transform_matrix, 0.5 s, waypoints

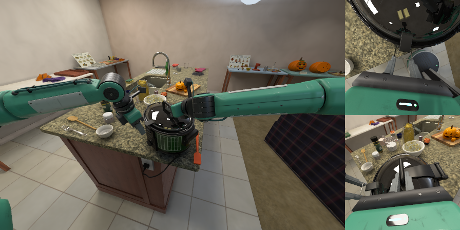R 606 106 214, 63 63 -45, 72 -70 3, 14. L 491 223 162, 21 -17 -96, -62 -79 0, 37. Base. Camera 141 17 490, 82 15 -56, 18 -98 0
right matrix: 0.295 0.716 0.633 0.606 0.336 -0.698 0.632 0.106 0.894 0.026 -0.447 0.214; gripper: 0.014
left matrix: 0.756 -0.619 0.212 0.491 -0.596 -0.785 -0.167 0.223 0.270 0.000 -0.963 0.162; gripper: 0.037
base: 0.000 0.000 0.000

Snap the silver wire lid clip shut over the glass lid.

right matrix: 0.305 0.725 0.618 0.606 0.348 -0.689 0.636 0.104 0.886 0.022 -0.462 0.207; gripper: 0.001
left matrix: 0.778 -0.619 0.109 0.509 -0.612 -0.785 -0.092 0.209 0.143 0.005 -0.990 0.173
